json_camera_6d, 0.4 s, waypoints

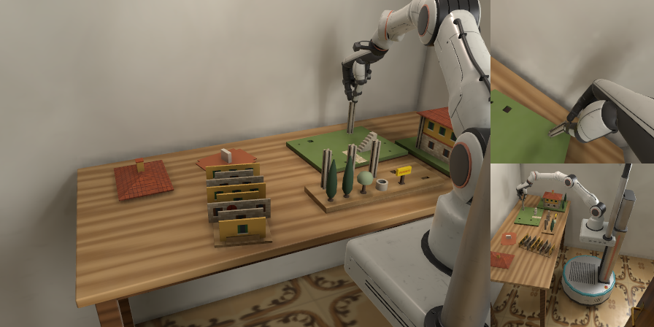R 383 -241 1447, 2 89 46, -37 -42 83, 0, tips 21 53 177, 23 78 178, 9 62 105, -14 57 94, -30 56 84. Base. Camera 621, -3 -89 -46
{"arm": {"position": [0.383, -0.241, 1.447], "rotation": [-0.929, 0.187, -0.319, -0.369, -0.420, 0.829], "gripper": 0.000, "thumb": [0.021, 0.053, 0.177], "index": [0.023, 0.078, 0.178], "middle": [0.009, 0.062, 0.105], "ring": [-0.014, 0.057, 0.094], "little": [-0.030, 0.056, 0.084]}, "base": [0.000, 0.000, 0.000]}

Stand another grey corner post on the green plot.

{"arm": {"position": [0.383, -0.250, 1.442], "rotation": [-0.929, 0.188, -0.318, -0.369, -0.423, 0.827], "gripper": 0.000, "thumb": [0.022, 0.054, 0.177], "index": [0.023, 0.079, 0.178], "middle": [0.009, 0.062, 0.105], "ring": [-0.015, 0.057, 0.094], "little": [-0.030, 0.056, 0.084]}, "base": [0.000, 0.000, 0.000]}
